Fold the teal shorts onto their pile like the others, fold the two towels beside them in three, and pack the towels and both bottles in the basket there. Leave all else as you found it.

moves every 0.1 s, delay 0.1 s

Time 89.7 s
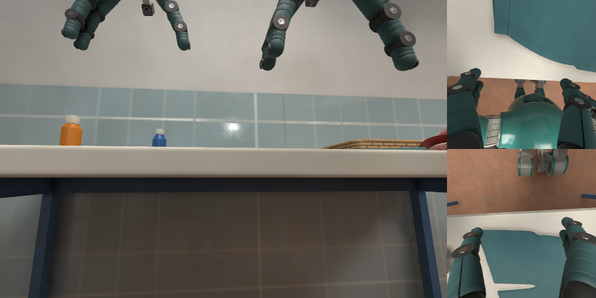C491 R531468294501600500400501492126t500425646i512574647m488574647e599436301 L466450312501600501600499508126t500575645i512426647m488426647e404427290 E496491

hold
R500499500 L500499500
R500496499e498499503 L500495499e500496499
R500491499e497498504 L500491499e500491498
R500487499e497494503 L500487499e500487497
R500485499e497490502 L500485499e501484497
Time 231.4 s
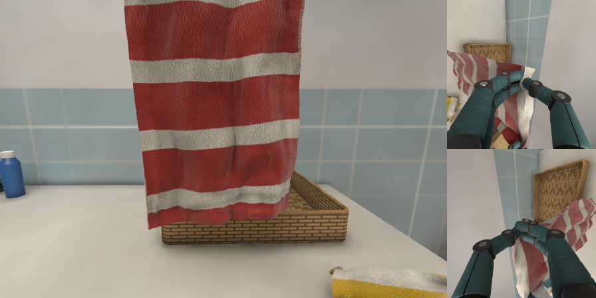C510 R524436320499557582500582443000t500493643i512498641m488507644e594429264 L470436319499557582500418557000t500508644i512494645m488493645e403431264 E500510

hold
hold
hold
hold
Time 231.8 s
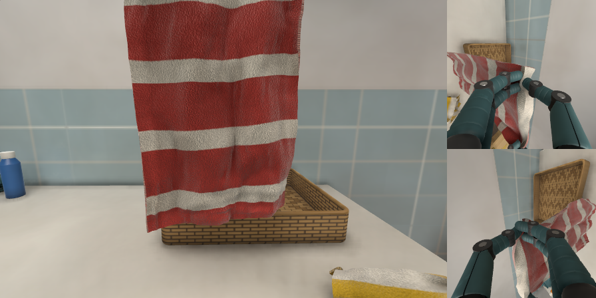C510 R524436320499557582500582443000t500493643i512498641m488507644e594429264 L470436319499557582500418557000t500508644i512494645m488493645e403431264 E500510

hold
hold
hold
hold
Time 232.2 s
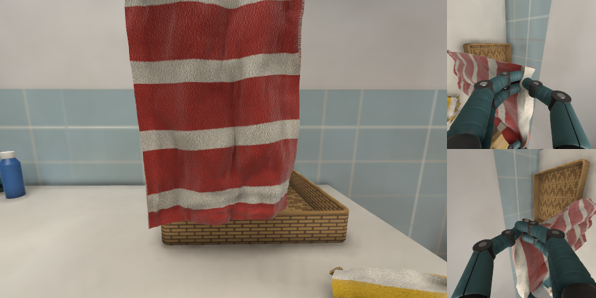C510 R524436320499557582500582443000t500493643i512498641m488507644e594429264 L470436319499557582500418557000t500508644i512494645m488493645e403431264 E500510

hold
hold
hold
hold
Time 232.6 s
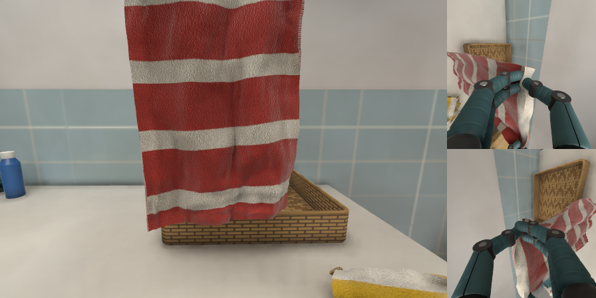C510 R524436320499557582500582443000t500493643i512498641m488507644e594429264 L470436319499557582500418557000t500508644i512494645m488493645e403431264 E500510

hold
hold
hold
hold
B500502500
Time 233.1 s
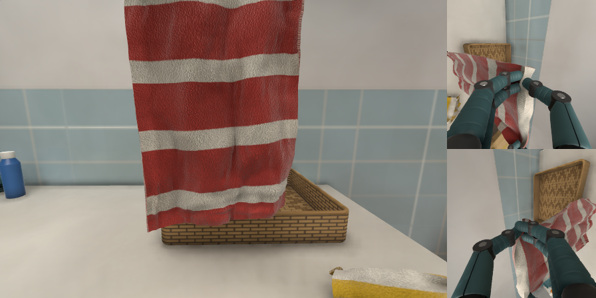C510 R524436320499557582500582443000t500493643i512498641m488507644e594429264 L470436319499557582500418557000t500508644i512494645m488493645e403431264 E500510

B501505500
B501509500
B501512500
B501515500
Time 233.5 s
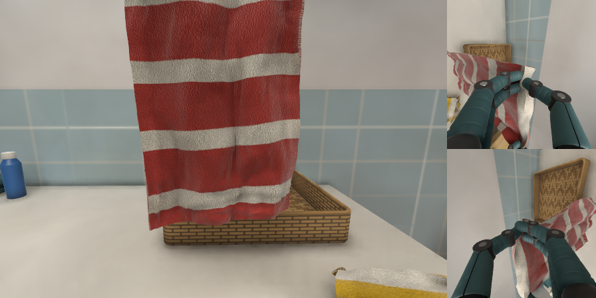C510 R524436320499557582500582443000t500493643i512498641m488507644e594429264 L471436319499557582500418557000t500508644i512494645m488493645e403431264 E500510

B501517501
B502520501
B502523500
B502525500
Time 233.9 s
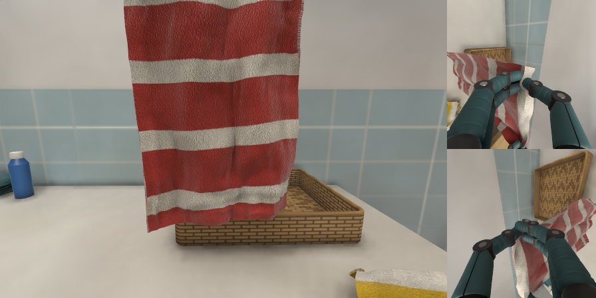C510 R524436319499557582500582443000t500493643i512498641m488507644e593429264 L471436319499557582500418557000t500508644i512494645m488493645e401431264 E500510

B503527500
B503530501
B503532501
B503534501
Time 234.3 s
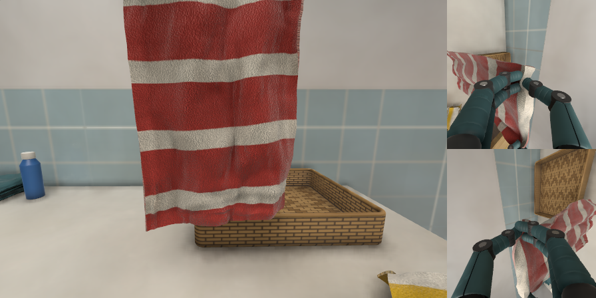C510 R524436319499557582500582443000t500493643i512498641m488507644e594429264 L470436319499557582500418557000t500508644i512494645m488493645e403431264 E500510

B503535500
B503536500
B503537500
B503538501
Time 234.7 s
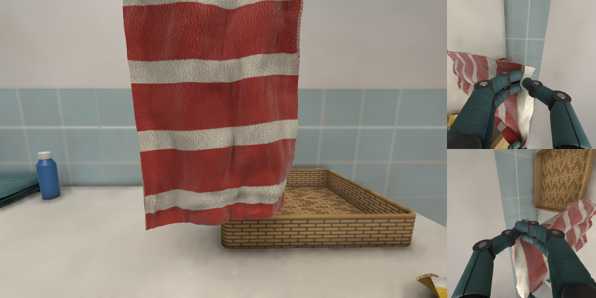C510 R524436320499557582500582443000t500493643i512498641m488507644e594429264 L470436319499557582500418557000t500508644i512494645m488493645e403431264 E500510

B504539501
B504539501
B504539501
B503539501
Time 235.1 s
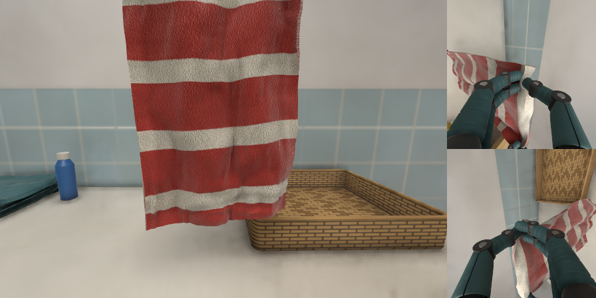C510 R524436320499557582500582443000t500493643i512498641m488507644e592429264 L470436319499557582500418557000t500508644i512494645m488493645e401431264 E500510

B503539500
B503539500
B504538501
B504536501
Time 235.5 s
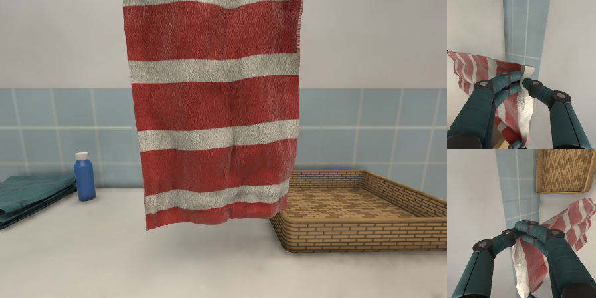C510 R524436319499557582500582443000t500493643i512498641m488507644e594429264 L470436319499557582500418557000t500508644i512494645m488493645e403431264 E500510

B503534500
B503533500
B503532501
B502530501
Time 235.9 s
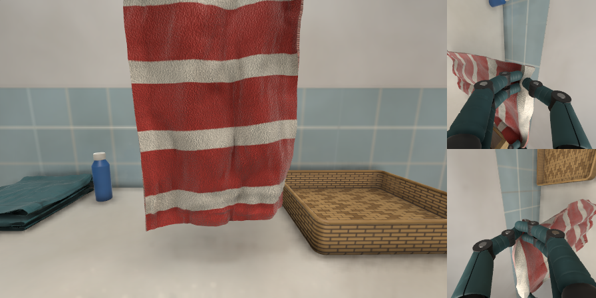C510 R524436320499557582500582443000t500493643i512498641m488507644e592429264 L470436319499557582500418557000t500508644i512494645m488493645e401431264 E500510

B502527500
B502525500
B502522500
B502520501
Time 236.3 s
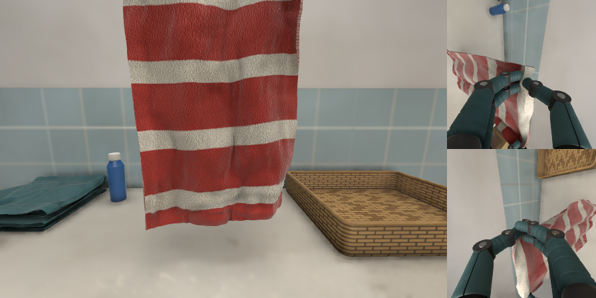C510 R524436320499557582500582443000t500493643i512498641m488507644e594429264 L470436319499557582500418557000t500508644i512494645m488493645e403431264 E500510

B502517501
B501514500
B501511500
B501509500
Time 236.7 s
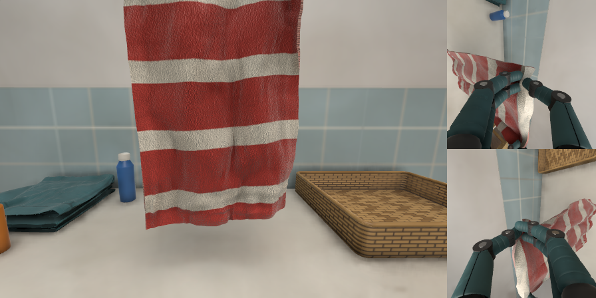C510 R524436320499557582501582443000t500493643i512498641m488507644e595428264 L470436319499557582500418557000t500508644i512494645m488493645e403431264 E500510

B501506500
hold
hold
hold
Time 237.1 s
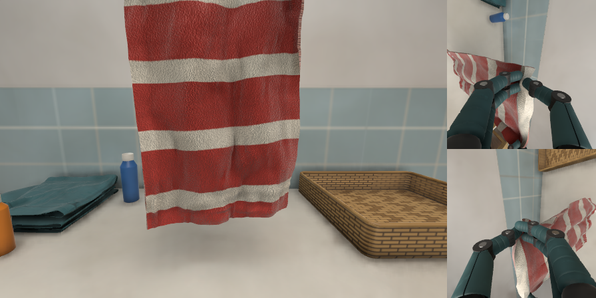C510 R524436320499557582501582443000t500493643i512498641m488507644e595429264 L470436319499557582500418557000t500508644i512494645m488493645e403431264 E500510

hold
hold
hold
hold
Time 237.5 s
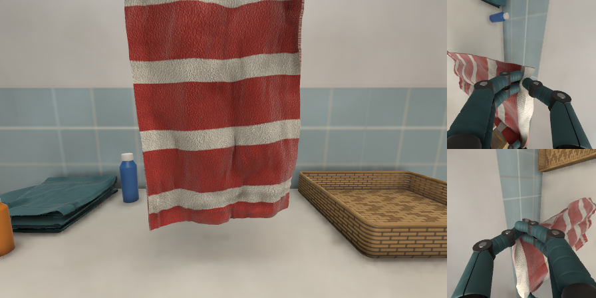C510 R524436320499557582500582443000t500493643i512498641m488507644e594429264 L470436319499557582500418557000t500508644i512494645m488493645e403431264 E500510

hold
hold
hold
hold
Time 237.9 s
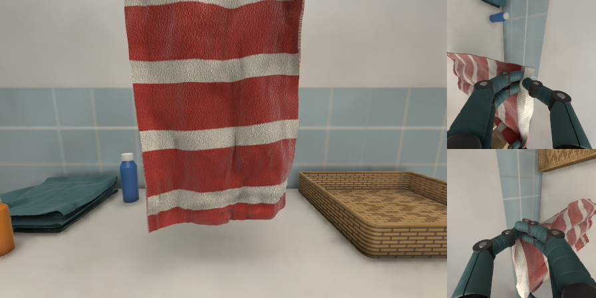C510 R524436320499557582500582443000t500493643i512498641m488507644e594429264 L470436319499557582500418557000t500508644i512494645m488493645e403431264 E500510

hold
E500502
E500517
E500545
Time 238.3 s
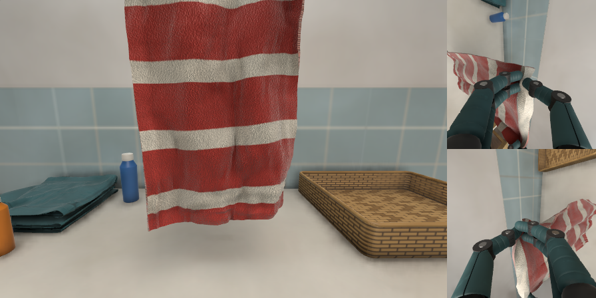C510 R524436320499557582500582443000t500493643i512498641m488507644e594428264 L470436319499557582500418557000t500508644i512494645m488493645e403431264 E500510

E500577
E500599
E500602
E500583
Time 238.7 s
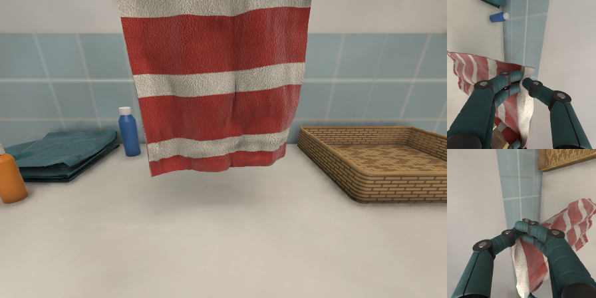C525 R524430320499557582501582443000t500493643i512498641m488507644e594422264 L470430319499557582499418557000t500508644i512494645m488493645e403424264 E500525

hold
hold
hold
hold
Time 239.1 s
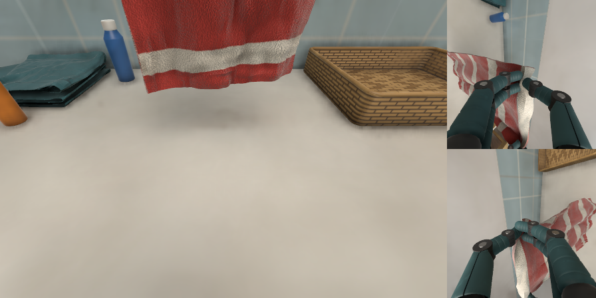C541 R524423322498557582501582443000t500493643i512498641m488507644e594416267 L470423321499557582499418557000t500508644i512494645m488493645e403418266 E500541

hold
hold
hold
hold
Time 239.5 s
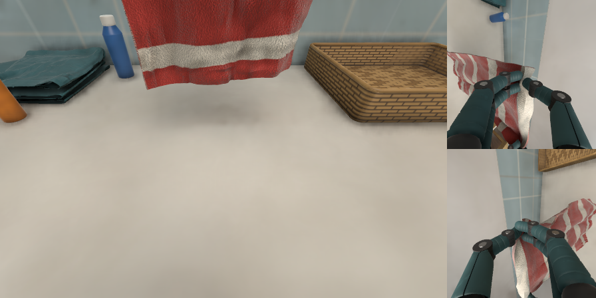C542 R524423322498557582501582443000t500493643i512498641m488507644e594416267 L470423321499557582499418557000t500508644i512494645m488493645e403418266 E500542

hold
R500502504 L500502505
R501504510 L500504510499500500500
R502507516499500500500 L500507516
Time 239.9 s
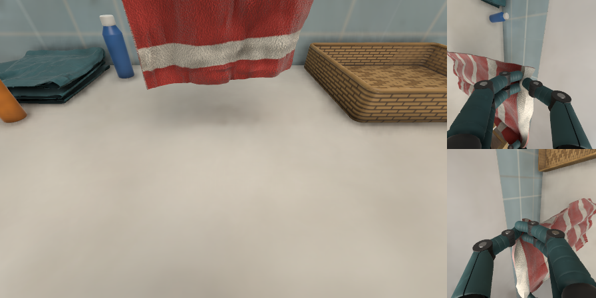C541 R524424324498557582501582443000t500493643i512498641m488507644e594416268 L470424323499557582499418557000t500508644i512494645m488493645e403419266 E500542

R502508520498500500500 L500508520499500500500
R502509521 L500509522499500500500
R502509521499500499500 L500508522499500500500
R502509521 L500508521499500500500
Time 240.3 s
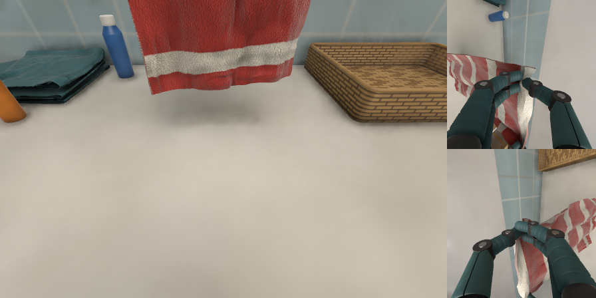C542 R524427331498559581501581441000t500493643i512498641m488507644e594419269 L470427330499559581499419559000t500508644i512494645m488493645e404421268 E500542

R502509521499501500500 L500508521499500500500
R502509521499501500500 L500509522499500500500
R502509522498500500500 L500509522499500500500
R502509522 L499508522499500500500
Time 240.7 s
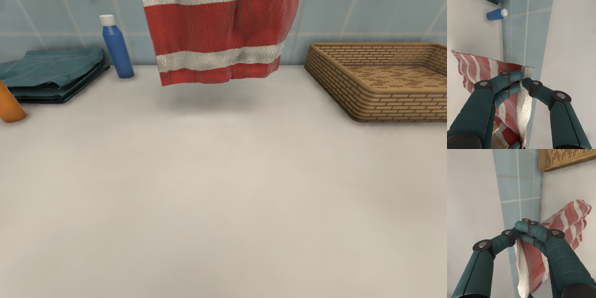C542 R525431341499561579501579439000t500493643i512498641m488507644e591422273 L470431341499561579499421561000t500508644i512494645m488493645e407424272 E500542

R502508521499500500500 L500508521499501499500
R502508521 L499509521499500499500
R502508521499500500500 L499508521499500500500
R503509521 L500508522499500500500
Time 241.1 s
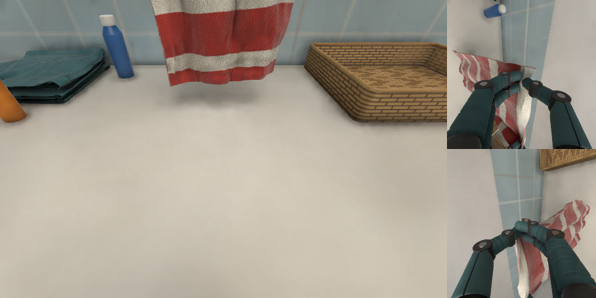C542 R525435351499562578501578438000t500493643i512498641m488507645e589425276 L469435350499563578499422563000t500508644i512494645m488493645e409427275 E500542

R503509520499501499500 L499508521499500500500
R503507517499501499500 L499507517499500500500
R502504512499500500500 L499504512
R502502506 L498502506
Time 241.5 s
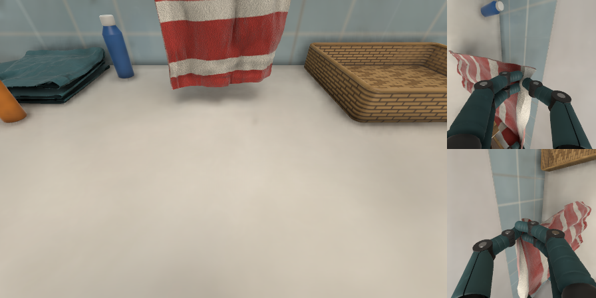C542 R526438358499564577501577436000t500493643i512498641m488507645e586427278 L470438358500564577500423564000t500508644i512494645m488493645e412429277 E500542

hold
hold
hold
hold
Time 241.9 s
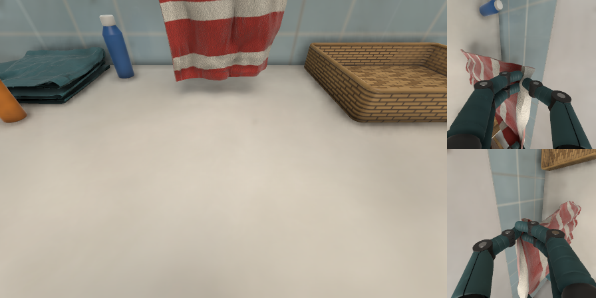C542 R526439360499564577501577436000t500493643i512498641m488507645e586428278 L469439359500564577500423564000t500508644i512494645m488493645e412429277 E500542

hold
hold
hold
hold
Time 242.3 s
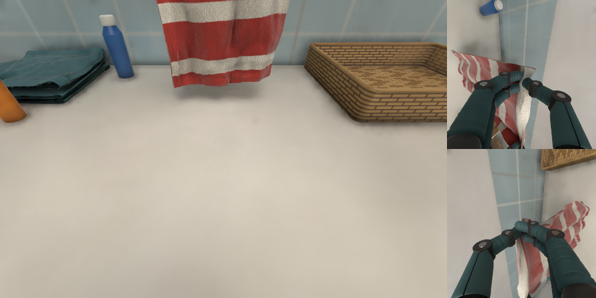C542 R526439360499564577501577436000t500493643i512498641m488507645e586428278 L469439359500564577500423564000t500508644i512494645m488493645e412429277 E500542

hold
hold
hold
hold
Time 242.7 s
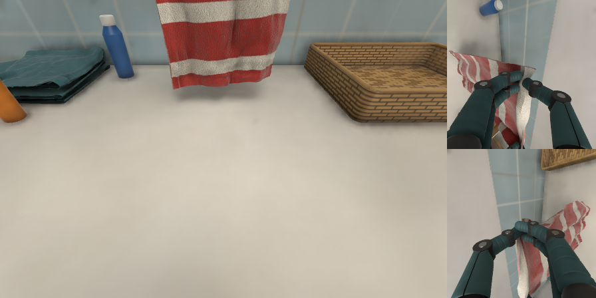C542 R526439360499564577501577436000t500493643i512498641m488507645e586428278 L469439359500564577500423564000t500508644i512494645m488493645e412429277 E500542

hold
hold
hold
hold
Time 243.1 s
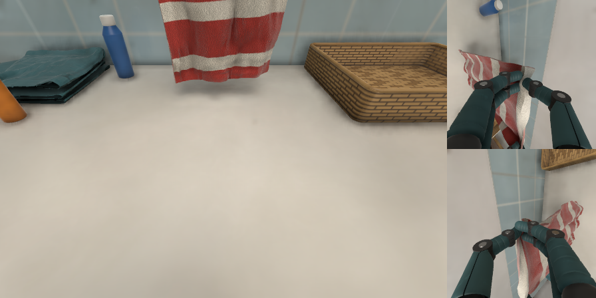C542 R526439360499564577501577436000t500493643i512498641m488507645e586428278 L469439359500564577500423564000t500508644i512494645m488493645e412429277 E500542

hold
hold
hold
hold
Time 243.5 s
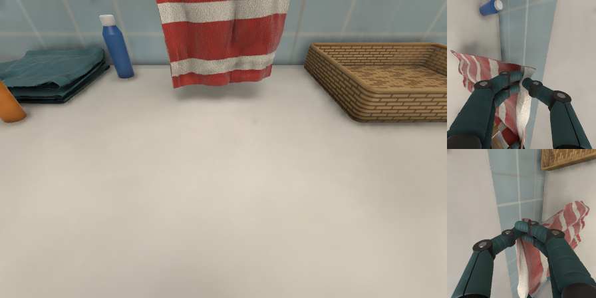C542 R526439360499564577501577436000t500493643i512498641m488507645e586428278 L469439359500564577500423564000t500508644i512494645m488493645e412429277 E500542

hold
hold
hold
hold
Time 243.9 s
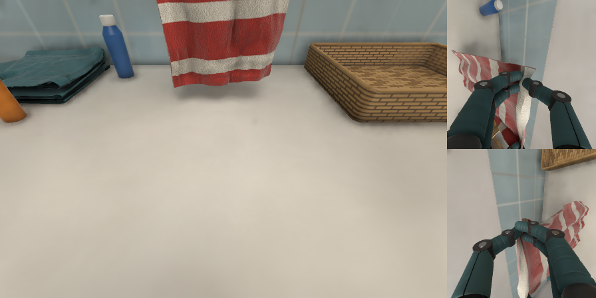C542 R526439360499564577501577436000t500493643i512498641m488507645e586428278 L469439359500564577500423564000t500508644i512494645m488493645e412429277 E500542

hold
R501504498500501500500 L499504498499499500500
R501509496499501500500 L500509497498499500500
R501515495498501500500 L500515494498500500500
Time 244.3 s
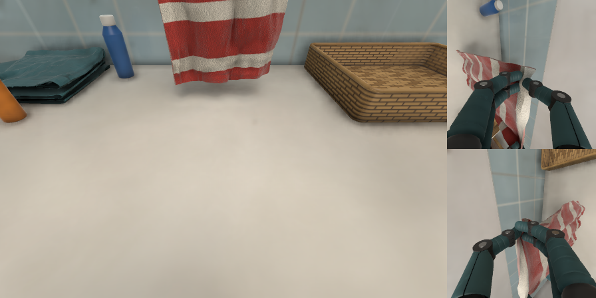C542 R526440359499564576501576436000t500493643i512498641m488507645e586428278 L470440359499565576499424565000t500508644i512494645m488493645e412430278 E500542

R501518492498501500500 L500518492498500500500
R500519490498501500500e507503498 L499519490497499500500
R500517488497500500500 L499517488496499500500
R501516486496500500500 L499516486496500500500
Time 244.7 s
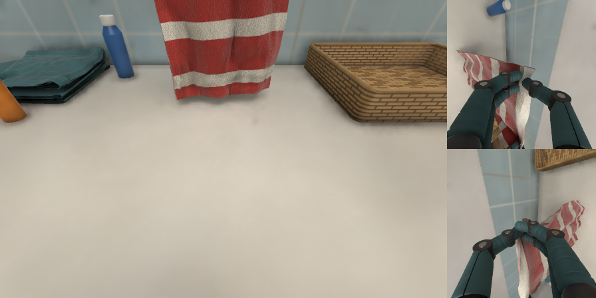C542 R526447356500566575500575434000t500493643i512498641m488507645e588430278 L470447356499567574499426567000t500508644i512494645m488493645e410432278 E500542

R501516485495500500500i500493497 L500516485496500500500
R500515484496500500500 L500515484496500500500
R500514483496500500500 L499514483496500500500
R500514482496500500500t500520489 L499514482495500500500
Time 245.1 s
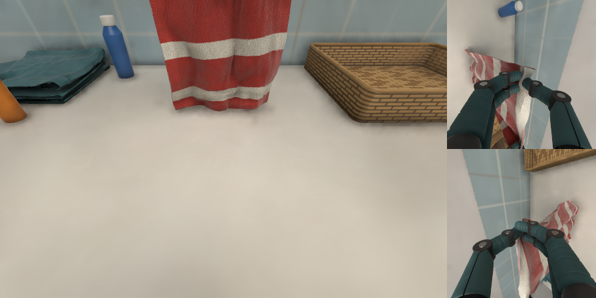C542 R526454350500571571501571429000t500493643i512497641m488507645e591432278 L470454350499571570499430571000t500508644i512494645m488493645e407434277 E500542

R500514483495500500500m500482492 L499514483495500500500e494500497
R500514484495501500500 L499515484495500500500
R500514484495500500500t500520488i500493496 L500515484495500500500
R501515484494500500500 L499515484494499500500
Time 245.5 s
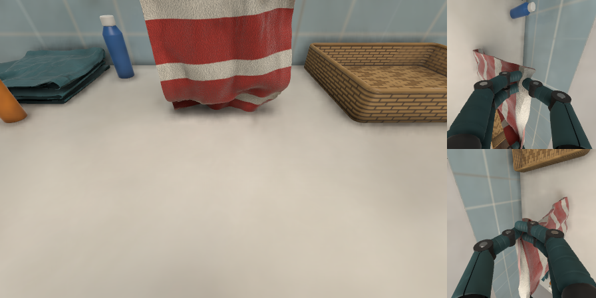C542 R526461342500576565500565424000t500494643i512497641m488508645e594433277 L470461341500576565499435576000t500508644i512494645m488493645e404436276 E500542

R501515484494500500500 L499514484494499500500
R500514484495500500500 L500514484495500500500
R500514484495500500500 L500514484495500500500
R500514485494500500500 L499514484494500501500
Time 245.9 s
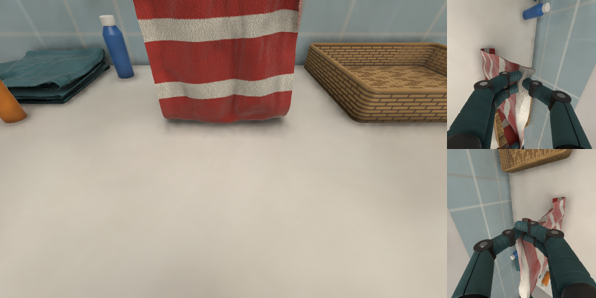C542 R526468334500581559501559419000t500494643i512497641m488508645e595435277 L470468334499581559499441581000t500508643i512493645m488493645e403437276 E500542

R500514484494500500500 L499514484494500501500m500516492
R500514484495500500500m500481491 L499514484494500500500
R500514484495500500500 L500514484494500500500
R500514484494500500500 L500514484495500500500
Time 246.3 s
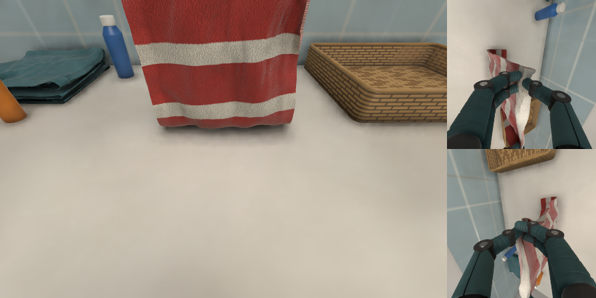C542 R526473328500585553501553415000t500494643i512497641m488508645e596437277 L470473328499585552499448585000t500508643i512493645m488493645e402439275 E500542

R501515484494500500500 L500515484495500500500
R500515485495500500500e503501499 L499514485495500500500
R500514485495500500500i500492496 L499514485494500500500
R500514484494500500500 L499515484494500500500
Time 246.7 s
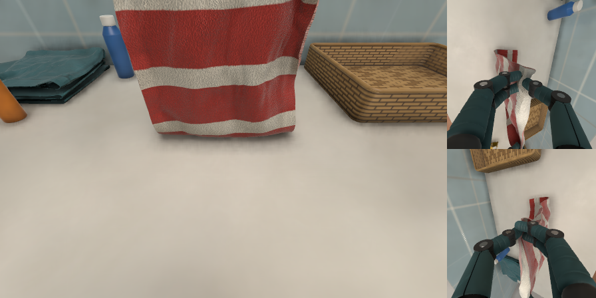C542 R526480321500589546501546411000t500494643i512497641m488508645e598438277 L470479321499589546499454589000t500508643i512493645m488493645e400441276 E500542

R500515484494500500500 L499515484495500500500
R500515485495500500500 L499514485495500500500
R501515485495500500500 L500514485494499500500
R501515485495500500500 L500515485494500500500
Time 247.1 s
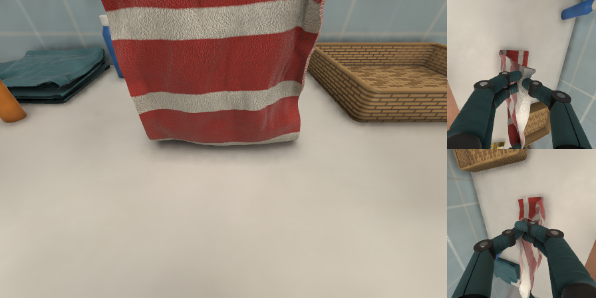C542 R526487313500592538501538408000t500494643i512497641m488508645e599440277 L470487313500593538499462593000t500508643i512493645m488493645e399444276 E500542

R500515485495501500500 L500515485495500500500
R500515485494500500500 L499515484495500500500
R500516485494500500500 L499516484494500500500
R500516485495500500500 L499515485494500500500e499503500
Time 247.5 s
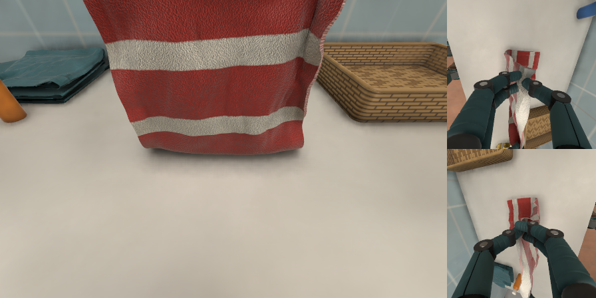C542 R526492307500595532500532405000t500494643i512497641m488508646e599443277 L470492307500595531499469595000t500508643i512493645m488492645e398446276 E500542

R500515484495500500500 L500515485495500501500
R500515484494500500500 L500515485495500500500
R500515485495500500500 L500515485495500500500
R500515485495500500500 L499515485495500500500
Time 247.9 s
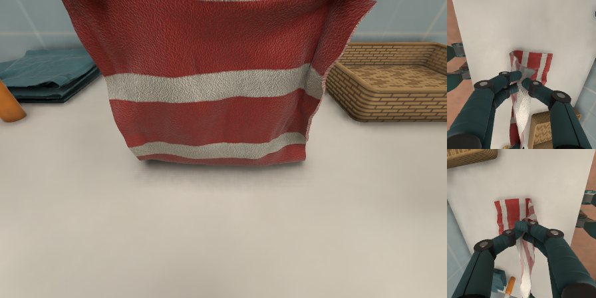C542 R526499300500597524500524403000t500494643i512497641m488508646e600446278 L471499300500597524499476597000t500508643i512493645m488492645e398448276 E500542

R500515485495500500500 L499515484494500500500
R500515485495500500500 L499515484495500500500
R500516484495500500500 L500515484496500500500
R500516484495500500500 L500515485496500500500
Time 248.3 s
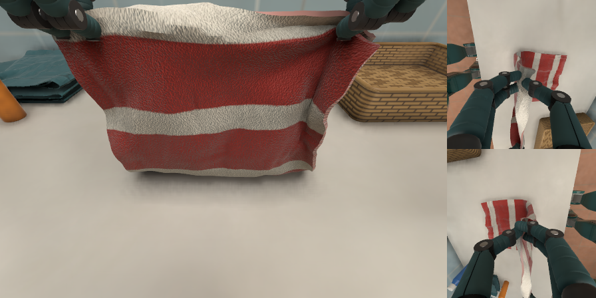C542 R526506292500599516500516401000t500494643i512497641m488508646e600450278 L470506292500599516499484599000t500508643i512493645m488492645e397453276 E500542

R500515484496500500500 L499516485495500500500
R500515484496500500500e501505500 L499515485495500500500
R500515484496500500500 L499515484496500500500
R500515484495499500500 L500515484496500501500
